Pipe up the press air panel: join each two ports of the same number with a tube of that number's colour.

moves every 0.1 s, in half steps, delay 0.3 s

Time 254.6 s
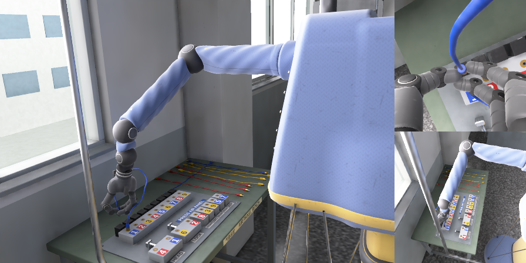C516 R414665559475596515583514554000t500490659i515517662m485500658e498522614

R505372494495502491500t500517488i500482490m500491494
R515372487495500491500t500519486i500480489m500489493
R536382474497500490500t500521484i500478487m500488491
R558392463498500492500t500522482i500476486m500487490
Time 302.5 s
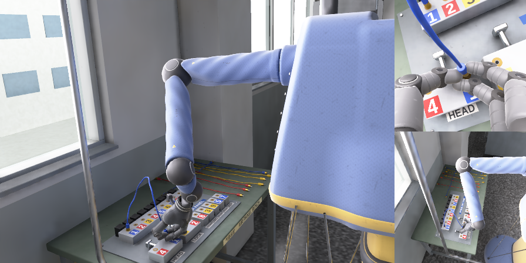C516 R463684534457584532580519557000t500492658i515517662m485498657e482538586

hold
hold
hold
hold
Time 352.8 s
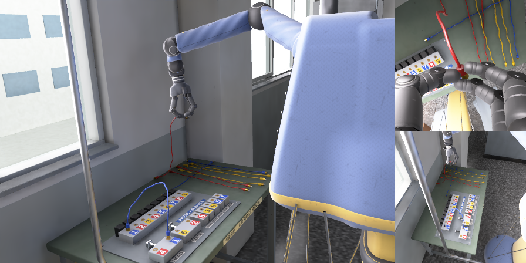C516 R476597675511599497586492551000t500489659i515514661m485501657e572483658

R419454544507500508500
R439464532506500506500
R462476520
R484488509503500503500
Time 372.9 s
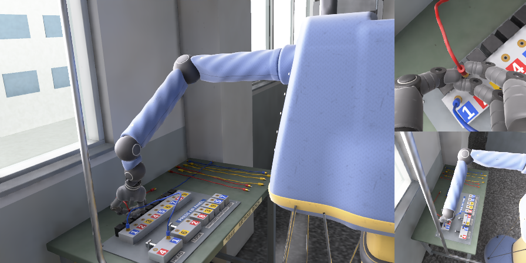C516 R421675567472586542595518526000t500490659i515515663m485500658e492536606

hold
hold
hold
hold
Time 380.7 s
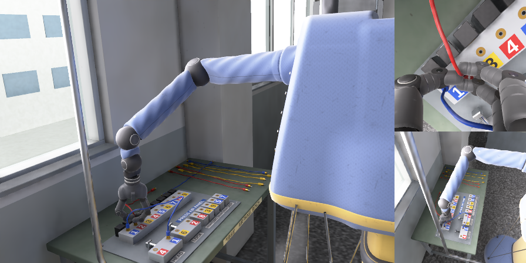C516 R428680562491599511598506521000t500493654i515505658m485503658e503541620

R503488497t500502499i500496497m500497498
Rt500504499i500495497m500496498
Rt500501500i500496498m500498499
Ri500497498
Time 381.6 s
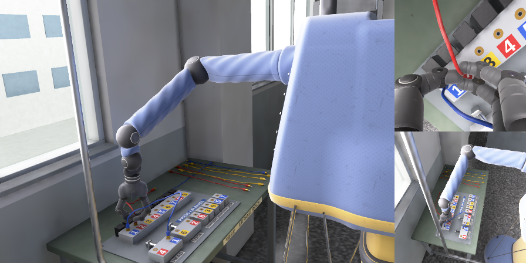C516 R429679562491599511598506521000t500493657i515506661m485504660e503539620

Ri500513500m500513501
hold
Ri500503500
hold
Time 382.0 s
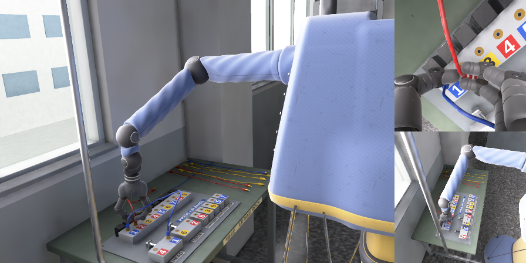C516 R429678562491599511598506521010t500482658i515516660m485515660e503538620

Rm500501500
hold
hold
hold
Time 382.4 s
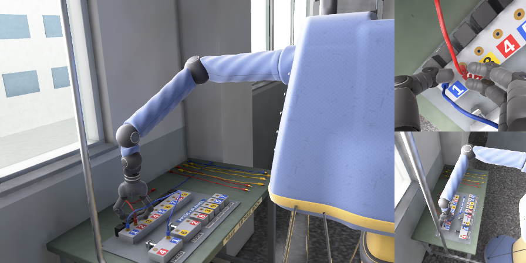C516 R429678562491599511598506521020t500478659i515521660m485520660e503538620

R503494495
R510482486
R518464478
R521436473
R518412478500504500500
R511392495499516498500
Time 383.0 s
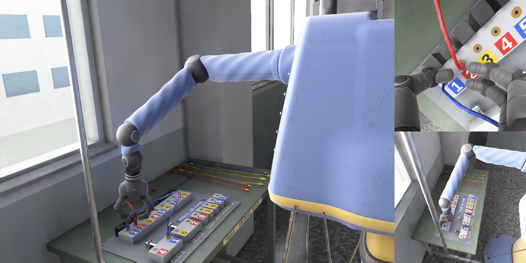C516 R431675560491599511598507521020t500478659i515521660m485520660e503536621

R505384515497532497500e518440517
R499388536494550495500e524446522
R495394552494564495500e529446525
R494416556494568495500e523434514
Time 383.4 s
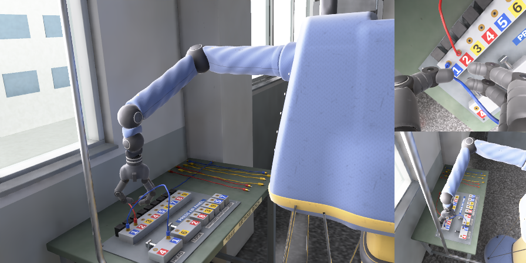C516 R433653559492599511599507508020t500478659i515521660m485520660e506523624

R495438558493570498500e521424506
R497464558494570500500e524462516
R498478561494570500500m500496496e529484525
R497480566494570500500m500491493e529486525
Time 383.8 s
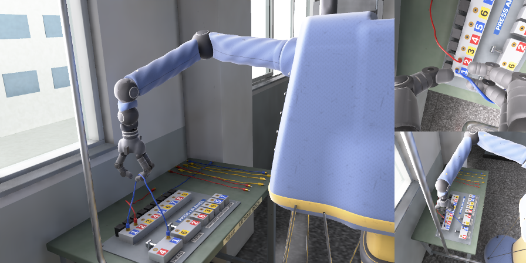C516 R432635571499600508591504458021t500478659i515521660m485524663e512508628

R498478568492570502500m500486490e533500532
R497474570490572503500m500478487e543516543
R493470573489572504500m500470484e545522545
R491466578487574504500m500462481e547520544
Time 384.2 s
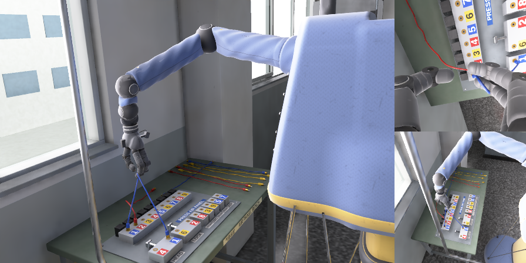C516 R432636584500600505556505418031t500478659i515521660m485542669e518507634

R488462583485576507500m500454477
R487462586483578507500m500447474
R486458590482580510500m500438472
R508522487501500497500t500492500i500507500m500503502
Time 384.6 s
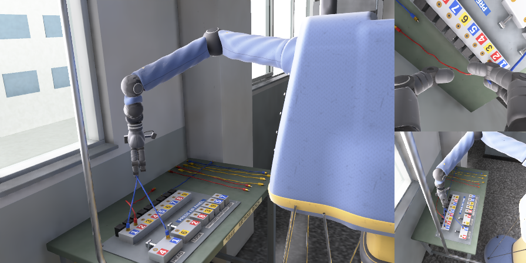C516 R433637596497600506508507401040t500478659i515521660m485560670e525512641

Rm500520512
R502512485i500506500m500523513
Rm500513506
hold
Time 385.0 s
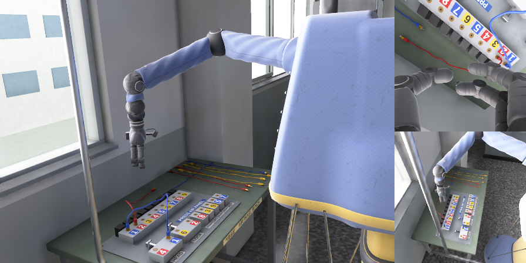C516 R433638598497600508506508400025t500473659i515525660m485515654e525512641

hold
Rm500501500
hold
hold
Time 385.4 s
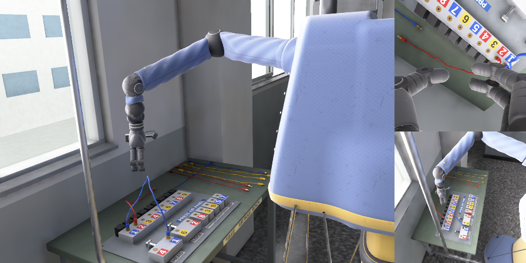C516 R433637597497600507506507400035t500470659i515528660m485527660e525512641

hold
hold
hold
hold
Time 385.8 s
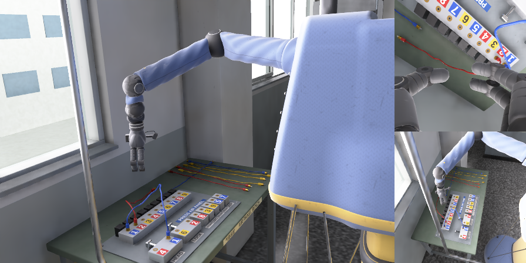C516 R433637597497600507506507400035t500470659i515528660m485528660e525512641

hold
hold
hold
hold
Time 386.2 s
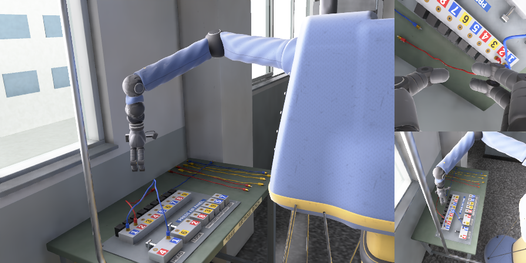C516 R433637597497600507506507400035t500470659i515528660m485528660e525512641

hold
hold
hold
hold
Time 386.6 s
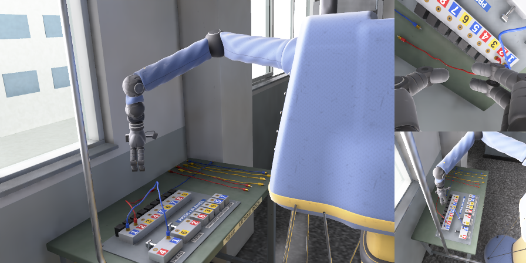C516 R433637597497600507506507400035t500470659i515528660m485528660e525512641

hold
hold
R500500508501512502500t500506500i500495500m500495500
R500502521499524503500
R501506535497538503500i500495500m500495500
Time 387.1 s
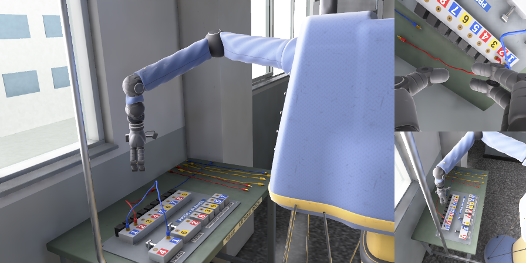C516 R433637597497600507506507400035t500470659i515528660m485528660e525512641

R500510548497552505500t500503500i500496500m500496500e524528522
R503514556498560507500e529528525
R502514560498566507500t500499499i500498499e525530521
R502512560499566509500t500503498i500496499m500496499e525532521
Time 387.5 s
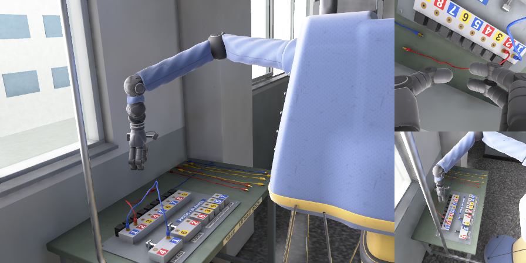C516 R433639606496600506477505403024t500476659i515522660m485522660e529516645

R504514560500566508500t500500499i500499499m500499499e522528518
R504514561502568508500t500504499i500497499m500497499
R502514560502568508500t500500501i500502501m500502501
R501512558504568507500
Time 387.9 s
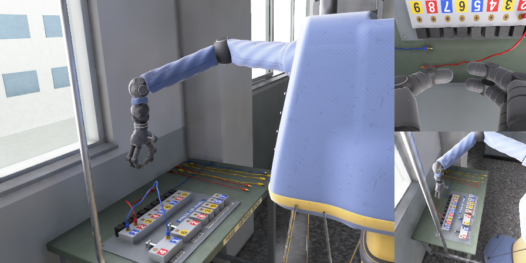C516 R433643620494600507432501427019t500478658i515519659m485519659e535522650

R504514560506566506500i500502501
R503512558506566506500m500501500
R507514556506568505500e495516497
R505512555508566504500
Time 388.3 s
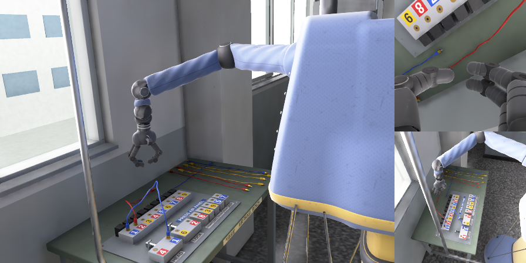C516 R433647634493599513404498471020t500478658i515520660m485520660e539528652

R503512556509566503500e474498483
R503518556509566503500e466498477
R502528554513564502500e455504470
R504550547519558500500e442526461
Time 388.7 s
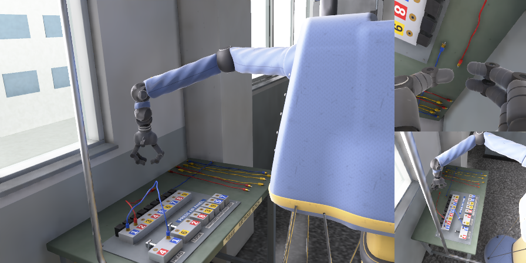C516 R434651648499598519403495523020t500478659i515520660m485521660e536530650

R502566539523552499500e433554452
R502580533526542496500e427574441
R501584523527530494500e426578431
R503586516526524490500
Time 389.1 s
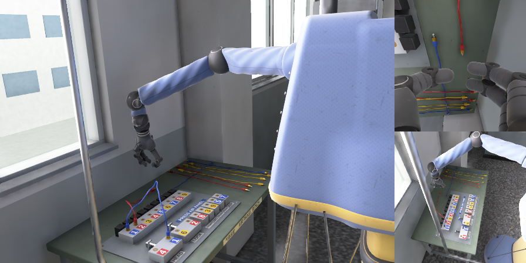C516 R435662659510595529423488563020t500478659i515520660m485521660e525534643

R502580512524520490500
R500564508519516494500
R502540506513510496500
R503520501508504498500
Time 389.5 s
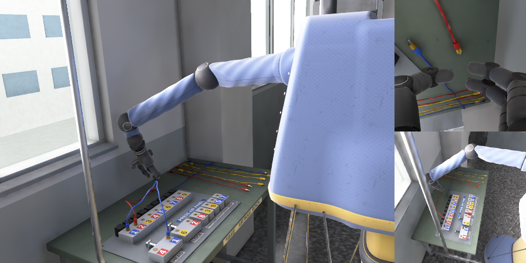C516 R435681665523588542437480575020t500478659i515520660m485521660e510552627

R503504497504500499500
hold
hold
hold
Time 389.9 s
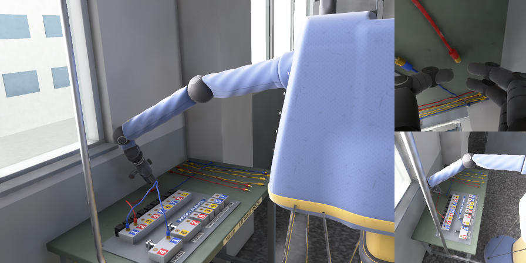C516 R435687666528584546441477577020t500478659i515520660m485521660e506559620

hold
hold
R501496496
hold
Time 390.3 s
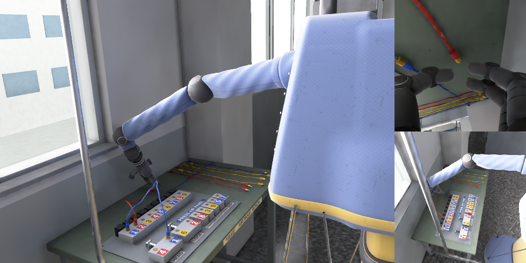C516 R435687666527584546440477577020t500478659i515520660m485521660e505559620

R501496496
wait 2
R505510494500498500500
R503524491500496500500
R503528491
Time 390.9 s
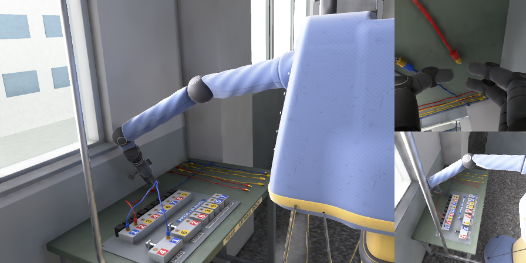C516 R435687666527584546440477577020t500478659i515520660m485521660e505559619

R502522493502498499500
R503518497
R503512497
R501504497
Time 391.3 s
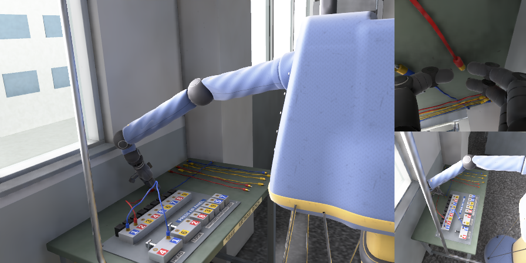C516 R435692665527584547439477576020t500478659i515520660m485521660e505563618

R501502497
hold
Rt500499501
Rt500504501i500496500m500496500
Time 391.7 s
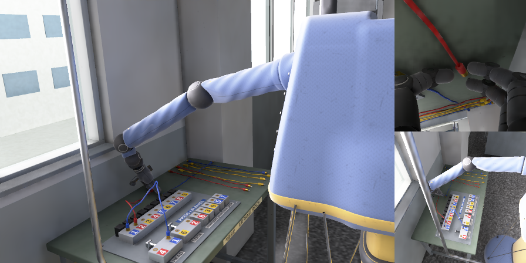C516 R435695665527584547438477575020t500479658i515521660m485521660e505565617

Ri500495500m500495500
Rt500504501m500495500
Rt500504500i500495500m500495500
Ri500495500m500495500
Rt500503500m500495500
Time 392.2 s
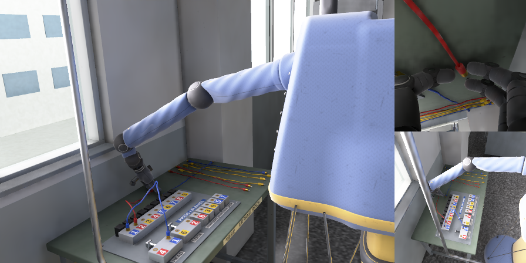C516 R435695665527584547438477575014t500482659i515518660m485517660e505565617

Rt500503500i500496501m500495500
Rt500504500i500496501m500495500
Rt500504500i500496501m500496500
Rt500503498i500497499m500498498
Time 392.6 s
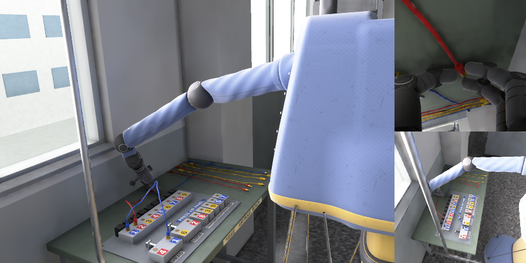C516 R435695665526584547439477575006t500485659i515516659m485511660e505565617

Rt500510492i500490495m500492494
Rt500518486i500483490m500486490
Rt500519485i500481489m500487491
Rt500518487i500479489m500489494
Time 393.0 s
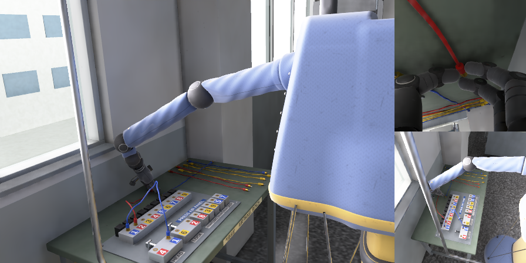C516 R435694665526584547439477575001t500488659i515516660m485507659e505565617

Rt500518488i500479490
hold
Ri500478490m500490494
R503498495t500517488i500479490m500490494
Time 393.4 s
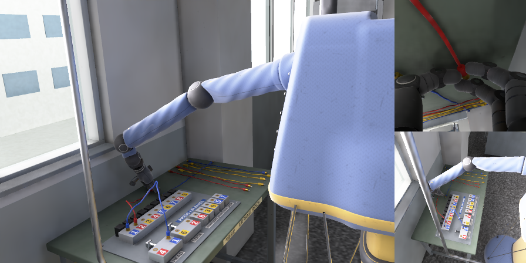C516 R435695665526584547439477575000t500491656i515516659m485501655e505565617

R502486493498496501500t500514491i500482492m500493496
R500468492496492501500t500512492i500484493m500494497
R496444487489482505500t500511493i500485493m500496497
R493426477481470508500t500509494i500487494m500497498
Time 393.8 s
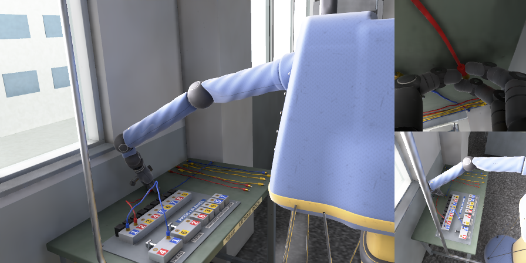C516 R435694664526584547438477575000t500491657i515516660m485500656e506563619

R489412470478456509500
R481408458473446508500t500509494i500486493m500497498
R474422451475438506500t500508495e555434556
R469446447480434502500e535450533
